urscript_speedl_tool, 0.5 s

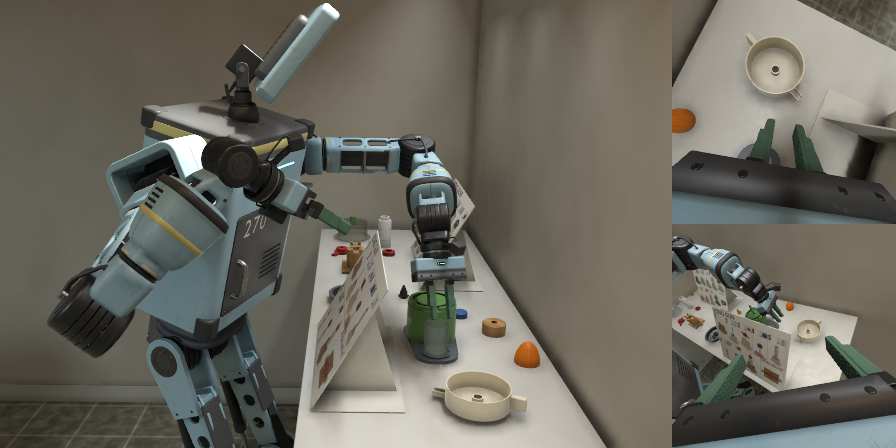R -22 289 1089, 67 56 49, 59 0 -81, 110. L 233 559 1310, 7 91 -41, -98 0 -18, 26. Base. Camera 714, 0 26 96, 100 -1 0

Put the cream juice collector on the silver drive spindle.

speedl(in_tool([0.000, 0.000, 0.000, 0.00, 0.00, 0.00]), a=5) # right
rq_move(0) # right
speedl(in_tool([0.133, 0.043, 0.165, -0.14, 0.02, 0.32]), a=5) # left
rq_move(194) # left
set_base([0.000, 0.000, 0.000])
